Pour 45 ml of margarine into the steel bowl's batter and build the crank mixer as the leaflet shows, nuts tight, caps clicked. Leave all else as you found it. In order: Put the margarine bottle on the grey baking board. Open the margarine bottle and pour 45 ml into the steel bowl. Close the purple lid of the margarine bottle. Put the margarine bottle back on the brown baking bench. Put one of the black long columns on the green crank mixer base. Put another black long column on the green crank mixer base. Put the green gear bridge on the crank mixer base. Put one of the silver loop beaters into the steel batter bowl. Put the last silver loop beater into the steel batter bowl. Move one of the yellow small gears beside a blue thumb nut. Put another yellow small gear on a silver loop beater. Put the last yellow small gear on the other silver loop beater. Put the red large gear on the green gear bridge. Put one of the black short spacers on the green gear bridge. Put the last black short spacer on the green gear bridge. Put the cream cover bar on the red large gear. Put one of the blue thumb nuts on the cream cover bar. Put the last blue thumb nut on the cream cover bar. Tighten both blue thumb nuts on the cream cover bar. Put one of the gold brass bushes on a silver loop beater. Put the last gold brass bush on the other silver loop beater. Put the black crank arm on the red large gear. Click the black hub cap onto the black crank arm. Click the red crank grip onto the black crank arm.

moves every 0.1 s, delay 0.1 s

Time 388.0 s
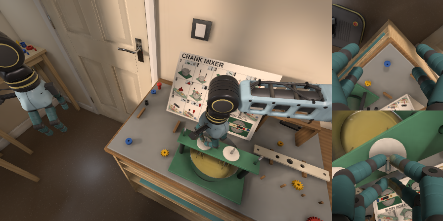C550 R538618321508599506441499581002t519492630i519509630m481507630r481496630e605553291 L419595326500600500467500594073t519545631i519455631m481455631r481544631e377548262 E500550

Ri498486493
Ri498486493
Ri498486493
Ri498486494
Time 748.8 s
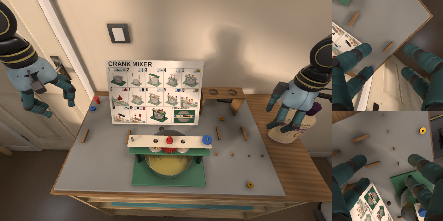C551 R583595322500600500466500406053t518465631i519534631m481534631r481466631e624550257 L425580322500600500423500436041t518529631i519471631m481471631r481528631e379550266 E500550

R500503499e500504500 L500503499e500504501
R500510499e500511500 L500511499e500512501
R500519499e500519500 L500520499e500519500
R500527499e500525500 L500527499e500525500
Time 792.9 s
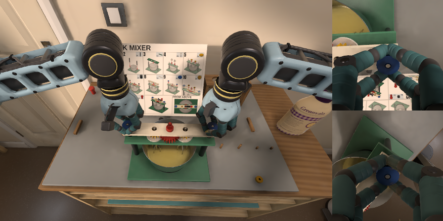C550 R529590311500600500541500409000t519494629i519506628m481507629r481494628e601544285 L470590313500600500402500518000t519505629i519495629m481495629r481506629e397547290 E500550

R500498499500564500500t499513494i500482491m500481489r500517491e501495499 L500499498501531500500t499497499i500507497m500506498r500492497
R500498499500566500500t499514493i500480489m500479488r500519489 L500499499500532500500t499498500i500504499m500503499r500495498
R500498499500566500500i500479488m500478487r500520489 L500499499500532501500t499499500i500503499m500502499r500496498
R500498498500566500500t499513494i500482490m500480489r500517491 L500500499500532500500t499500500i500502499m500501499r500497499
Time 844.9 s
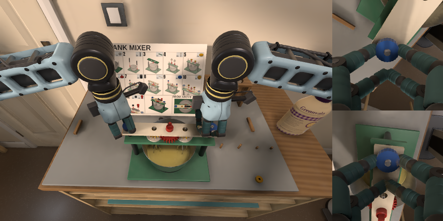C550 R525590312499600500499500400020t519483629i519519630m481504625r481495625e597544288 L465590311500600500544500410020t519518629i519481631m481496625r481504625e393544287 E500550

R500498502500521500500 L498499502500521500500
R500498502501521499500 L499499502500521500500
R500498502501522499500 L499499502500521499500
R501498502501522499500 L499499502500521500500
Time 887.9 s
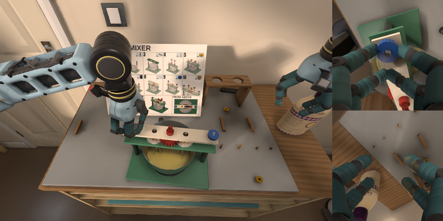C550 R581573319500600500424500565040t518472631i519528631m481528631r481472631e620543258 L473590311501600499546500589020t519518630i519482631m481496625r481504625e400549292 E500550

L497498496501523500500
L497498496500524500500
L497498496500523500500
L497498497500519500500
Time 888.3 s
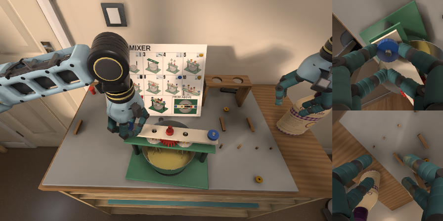C550 R581573320500600500424500565040t518472631i519528631m481528631r481472631e619543258 L473590310501600499568500573020t520518630i519482631m481496625r481504625e399550292 E500550

L498498497501514500500
L498498497501511501500
L498498497501510501500
L498498497500510500500
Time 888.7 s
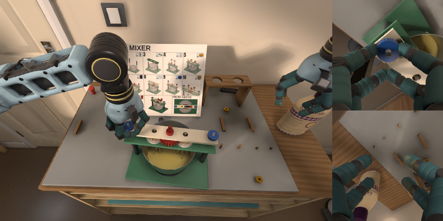C550 R581573320500600500424500565040t518472631i519528631m481528631r481472631e619543258 L472590310500600500577500564020t521518630i519482631m481496625r481504625e399550292 E500550

L499498497500510500500
L501498495500510500500t499460472i500551450
L502498494500509500500i500550452
L502498494500508500500
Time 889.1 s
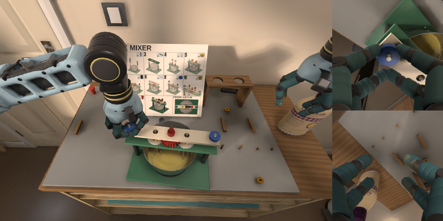C550 R581573319501600500424500565040t518472631i519528631m481528631r481472631e620542257 L472590309500600500584500554016t520517630i519485629m481496625r481504625e400550291 E500550

L502498495500507500500
L501498495500508500500
L501498496500507500500
L502498496500505500500
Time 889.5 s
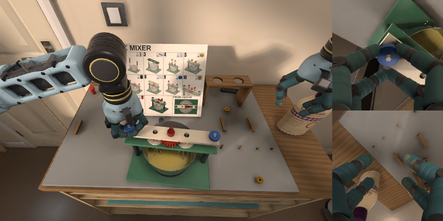C550 R581573319500600500424500565040t518472631i519528631m481528631r481472631e620542257 L471590309500600500589500547015t520516629i519485629m481496625r481504625e399551291 E500550

L502498496
hold
hold
hold
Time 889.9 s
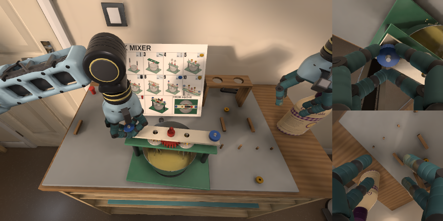C550 R581573319500600500424500565040t518472631i519528631m481528631r481472631e620542257 L471590309500600499589500545015t520515629i519484630m481496625r481504625e399551291 E500550

Lt498463474i500550451
hold
hold
hold
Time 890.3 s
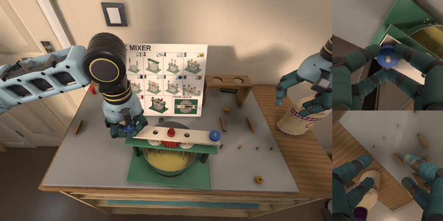C550 R581573319500600500424500565040t518472631i519528631m481528631r481472631e620542257 L471590310500600500589500545013t519514629i519485629m481496625r481504625e399551291 E500550

Lt500477483i500542457m500537462r500462461
Lt499481487i500541459m500537464r500462462
Lt499482488i500541461m500536466r500462464
Lt499484490i500539465m500534470r500463467
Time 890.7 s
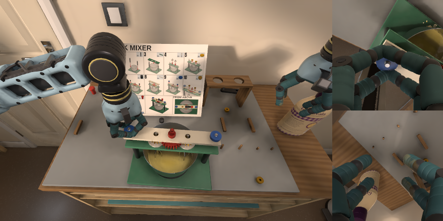C550 R581573319501600500424500565040t518472631i519528631m481528631r481472631e620542257 L471590309500600500589500545000t520499622i519494627m481498625r481505626e399551291 E500550

Lt499487492i500537469m500530475r500466472
Lt499491496i500532476m500525482r500470478
Lt499496499i500526483m500518489r500475484
Lt499500501i500519489m500510495r500482490
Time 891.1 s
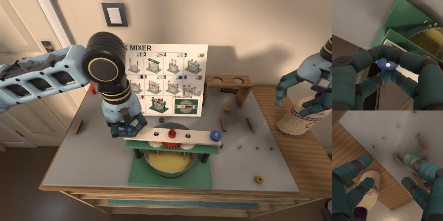C550 R581573319501600500424500565040t518472631i519528631m481528631r481472631e620543257 L471590309500600500590500545000t520498623i519494628m481500624r481507628e399551291 E500550

Lt499504503i500513494m500504499r500488494
Lt499507504i500508497m500498502r500493497
Lt499509505i500504498m500495503r500496498
Lt499510505i500502499m500493504r500498499
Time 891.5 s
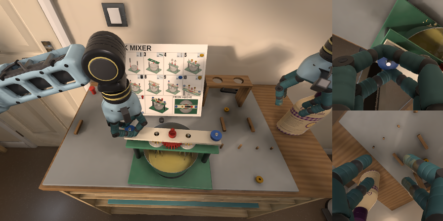C550 R581573320501600500424500565040t518472631i519528631m481528631r481472631e620543258 L471589310500600500590500545000t520500624i519493629m481499625r481507629e399551292 E500550

Lt499511505i500501500m500493504r500501500
Li500501500m500492504r500502501
Lt499507503i500500499m500492504r500503501
Lt499504502i500500499m500492504r500503502
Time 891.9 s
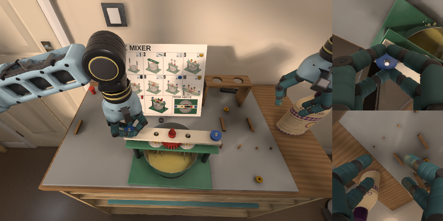C550 R581573320500600500424500565040t518472631i519528631m481528631r481472631e620543258 L472589310500600500590500544002t519508629i519491630m481497626r481507629e399551292 E500550

hold
Lt500499500i500505499m500496503r500498499
Lt500497499i500507498m500498502r500495498
Lt500498499i500505498m500497502r500496498
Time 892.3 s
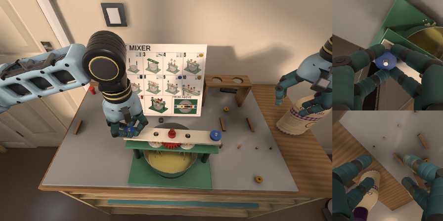C550 R581573320500600500424500565040t518472631i519528631m481528631r481472631e619543258 L472589310500600500590500544004t518510630i519490630m481496627r481509630e399551292 E500550

Lt500499500i500503499m500495503r500498500
Lt500501500i500501500m500494503r500499500
Lm500493503r500501500
Li500501500
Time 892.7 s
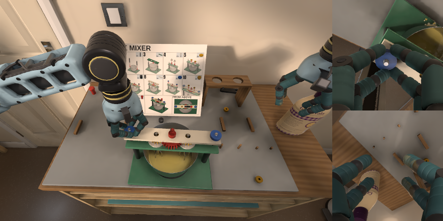C550 R581573320500600500424500565040t518472631i519528631m481528631r481472631e620543258 L472589310500600500590500544005t518511630i519489631m481496627r481510630e399551292 E500550

Lt500501501i500501500m500492504r500501500
Lt500500501i500502499m500494503r500499499
Lt500498499i500505498m500497502r500496498
Lt500501501i500498501m500490505r500502501
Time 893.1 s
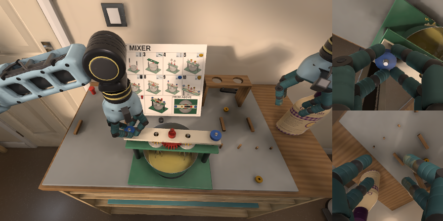C550 R581573320500600500424500565040t518472631i519528631m481528631r481472631e619543258 L472589310500600500590500544006t518512631i519489631m481496627r481510630e399551292 E500550

Lt500502501i500497501m500488506
Li500496501m500486506
Lm500488505
Lm500492502
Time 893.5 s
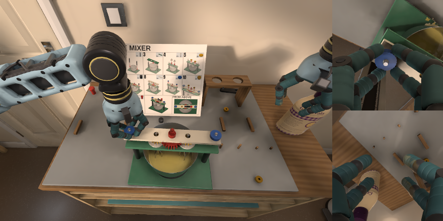C550 R581573320500600500424500565040t518472631i519528631m481528631r481472631e619543258 L472590310500600500590500544011t518513631i519486631m481484632r481512631e399551292 E500550

Lm500499500r500501500
Li500501500m500504499
Lm500505498
hold
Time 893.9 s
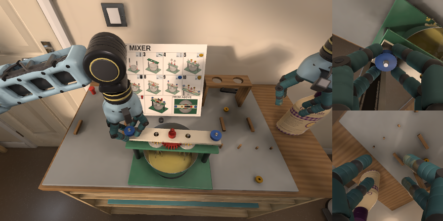C550 R581573320500600500424500565040t518472631i519528631m481528631r481472631e619543258 L472590309500600500590500545011t518513631i519486631m481484632r481513631e399551292 E500550

hold
hold
Lm500501500
hold
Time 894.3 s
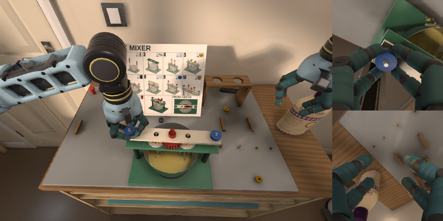C550 R581573320500600500424500565040t518472631i519528631m481528631r481472631e619543258 L472590309500600500589500545010t518513631i519486631m481486631r481513631e399551292 E500550

Lm500502500
hold
hold
hold
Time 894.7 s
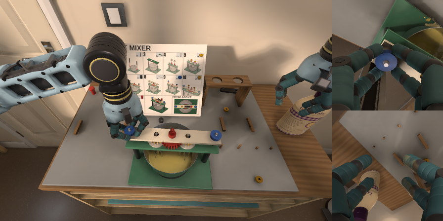C550 R581573320500600500424500565040t518472631i519528631m481528631r481472631e619543258 L472590309500600500589500545010t518513631i519486631m481487632r481513631e399551292 E500550

Lm500501499
hold
Lm500501499
hold
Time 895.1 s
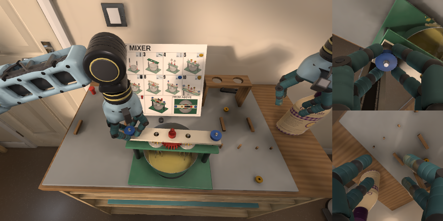C550 R581573320500600500424500565040t518472631i519528631m481528631r481472631e619543258 L472590309500600500589500545010t518513631i519486631m481487631r481513631e399551292 E500550

L499499499
hold
hold
hold
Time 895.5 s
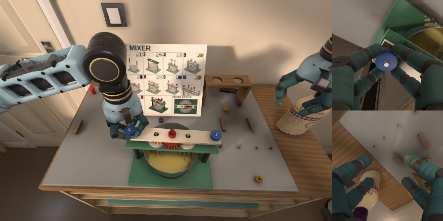C550 R581573320500600500424500565040t518472631i519528631m481528631r481472631e619543258 L472590309500600500589500545010t518513631i519486631m481487631r481513631e399551292 E500550

hold
hold
hold
hold
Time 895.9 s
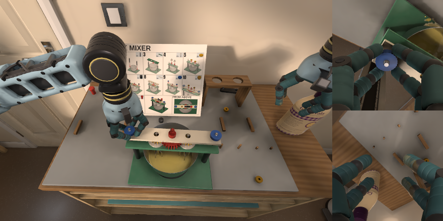C550 R581573320500600500424500565040t518472631i519528631m481528631r481472631e619543258 L472590309500600500589500545010t518513631i519486631m481487631r481513631e399551292 E500550

hold
hold
Lm500500501
hold
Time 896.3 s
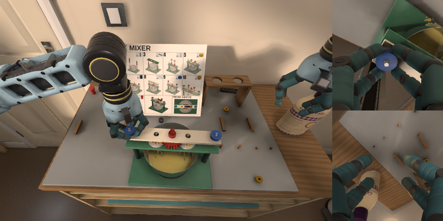C550 R581573320500600500424500565040t518472631i519528631m481528631r481472631e619543258 L472590309500600500589500545010t518513631i519486631m481487631r481513631e399551292 E500550

hold
hold
hold
hold
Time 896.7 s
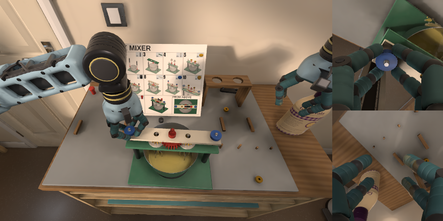C550 R581573320500600500424500565040t518472631i519528631m481528631r481472631e619543258 L472590309500600500589500545010t518513631i519486631m481487632r481513631e399551292 E500550

Lm500500499
hold
hold
hold
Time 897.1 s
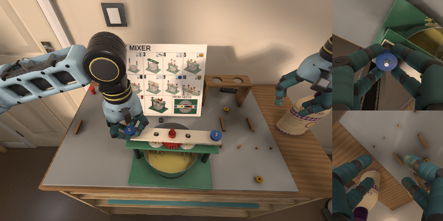C550 R581573320500600500424500565040t518472631i519528631m481528631r481472631e619543258 L472590309500600500589500545010t518513631i519486631m481487631r481513631e399551292 E500550

hold
hold
hold
hold
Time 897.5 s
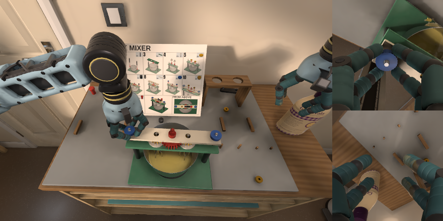C550 R581573320500600500424500565040t518472631i519528631m481528631r481472631e619543258 L472590309500600500589500545010t518513631i519486631m481487631r481513631e399551292 E500550

hold
hold
hold
hold
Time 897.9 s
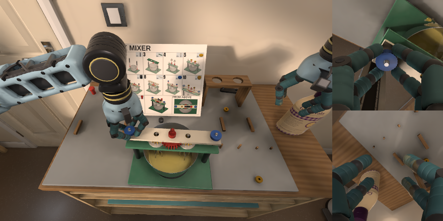C550 R581573320500600500424500565040t518472631i519528631m481528631r481472631e619543258 L472590309500600500589500545010t518513631i519486631m481487631r481513631e399551292 E500550

hold
hold
hold
hold
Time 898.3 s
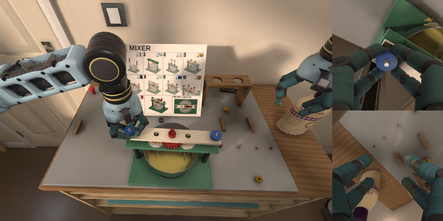C550 R581573320500600500424500565040t518472631i519528631m481528631r481472631e619543258 L472590309500600500589500545010t518513631i519486631m481487631r481513631e399551292 E500550

hold
hold
hold
hold
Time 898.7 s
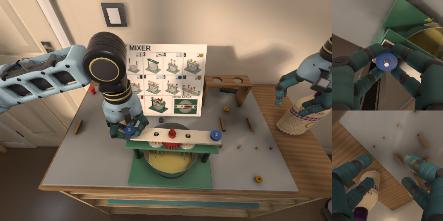C550 R581573320500600500424500565040t518472631i519528631m481528631r481472631e619543258 L472590309500600500589500545010t518513631i519486631m481487631r481513631e399551292 E500550

hold
hold
hold
hold
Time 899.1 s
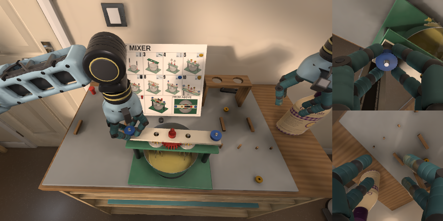C550 R581573320500600500424500565040t518472631i519528631m481528631r481472631e619543258 L472590309500600500589500545010t518513631i519486631m481487631r481513631e399551292 E500550

hold
hold
hold
hold
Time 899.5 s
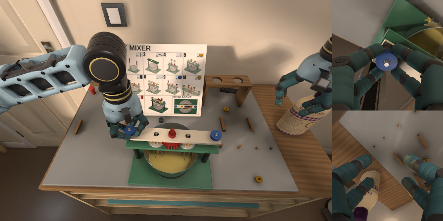C550 R581573320500600500424500565040t518472631i519528631m481528631r481472631e619543258 L472590309500600500589500545010t518513631i519486631m481487631r481513631e399551292 E500550

hold
hold
hold
hold
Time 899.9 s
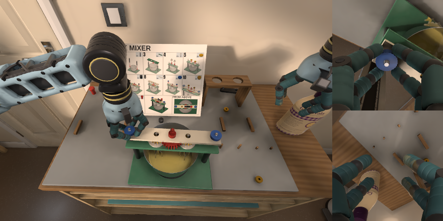C550 R581573320500600500424500565040t518472631i519528631m481528631r481472631e619543258 L472590309500600500589500545010t518513631i519486631m481487631r481513631e399551292 E500550

hold
hold
hold
hold
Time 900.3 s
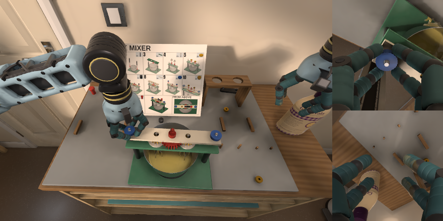C550 R581573320500600500424500565040t518472631i519528631m481528631r481472631e619543258 L472590309500600500589500545010t518513631i519486631m481487631r481513631e399551292 E500550

hold
hold
hold
hold
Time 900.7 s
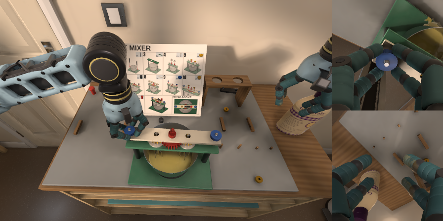C550 R581573320500600500424500565040t518472631i519528631m481528631r481472631e619543258 L472590309500600500589500545010t518513631i519486631m481487631r481513631e399551292 E500550

hold
hold
hold
hold
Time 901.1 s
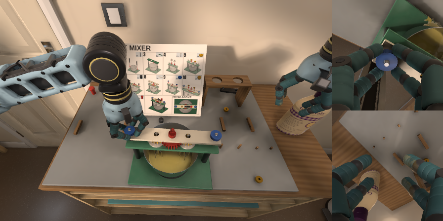C550 R581573320500600500424500565040t518472631i519528631m481528631r481472631e619543258 L472590309500600500589500545010t518513631i519486631m481487631r481513631e399551292 E500550

hold
hold
hold
hold
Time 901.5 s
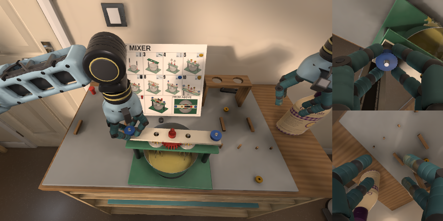C550 R581573320500600500424500565040t518472631i519528631m481528631r481472631e619543258 L472590309500600500589500545010t518513631i519486631m481487631r481513631e399551292 E500550

hold
hold
hold
hold
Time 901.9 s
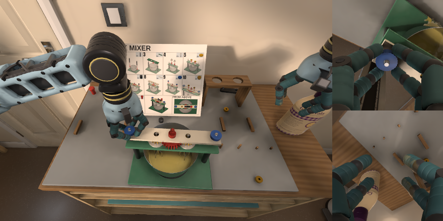C550 R581573320500600500424500565040t518472631i519528631m481528631r481472631e619543258 L472590309500600500589500545010t518513631i519486631m481487631r481513631e399551292 E500550

hold
hold
hold
hold
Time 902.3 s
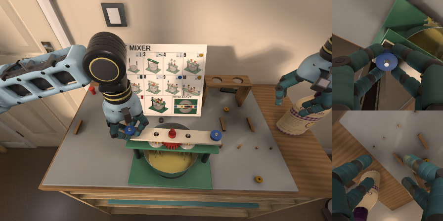C550 R581573320500600500424500565040t518472631i519528631m481528631r481472631e619543258 L472590309500600500589500545010t518513631i519486631m481487631r481513631e399551292 E500550

hold
hold
hold
hold
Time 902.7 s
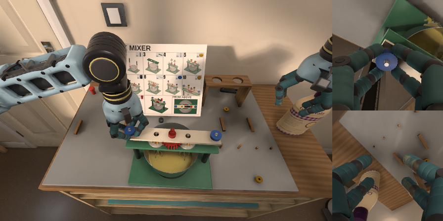C550 R581573320500600500424500565040t518472631i519528631m481528631r481472631e619543258 L472590309500600500589500545010t518513631i519486631m481487631r481513631e399551292 E500550

hold
hold
hold
hold
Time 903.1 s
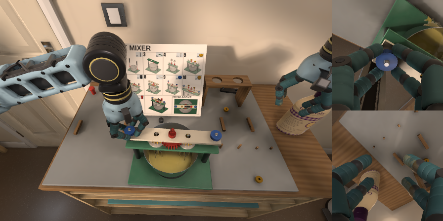C550 R581573320500600500424500565040t518472631i519528631m481528631r481472631e619543258 L472590309500600500589500545010t518513631i519486631m481487631r481513631e399551292 E500550

hold
hold
hold
hold
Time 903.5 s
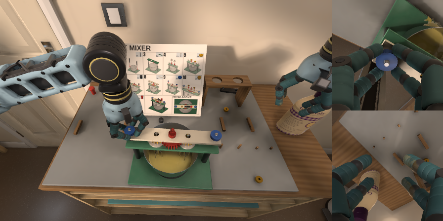C550 R581573320500600500424500565040t518472631i519528631m481528631r481472631e619543258 L472590309500600500589500545010t518513631i519486631m481487631r481513631e399551292 E500550

hold
hold
hold
hold
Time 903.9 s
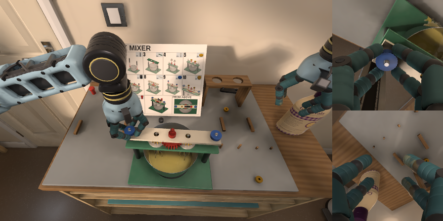C550 R581573320500600500424500565040t518472631i519528631m481528631r481472631e619543258 L472590309500600500589500545010t518513631i519487631m481487631r481513631e399551292 E500550

hold
hold
hold
hold
